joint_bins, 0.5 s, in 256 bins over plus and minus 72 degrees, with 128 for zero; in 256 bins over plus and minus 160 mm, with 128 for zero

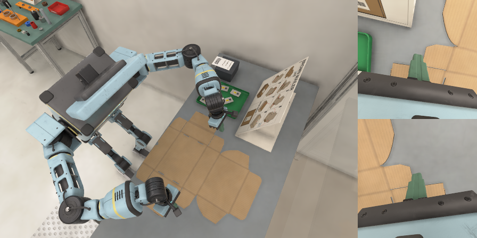R joints 122 31 -79 83 74 -87 48, 659 -179 876, 30 3 -95, 4 -100 -2, 0. L joints 132 43 -95 88 84 -79 48, 641 263 874, 29 1 -96, 3 -100 0, 0. Torso joints 297. Base. Camera 814 -254 1864, -34 39 -86, 82 56 -7

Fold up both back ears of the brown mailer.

122 122 126 126 122 133 133 0 121 121 127 125 122 133 134 1 128 128 128 128
